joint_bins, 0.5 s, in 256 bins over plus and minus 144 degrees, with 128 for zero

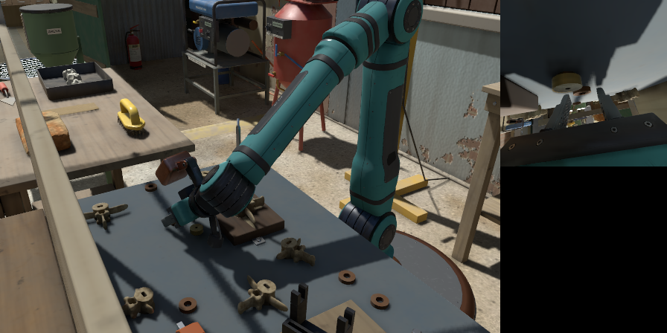R joints -17 -2 126 -58 66 116, 610 -9 19, 29 -72 -63, 93 38 0, 48. Camera 794 828 579, -36 -81 -46, -91 40 0

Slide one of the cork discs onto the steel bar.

128 128 128 128 128 128 103
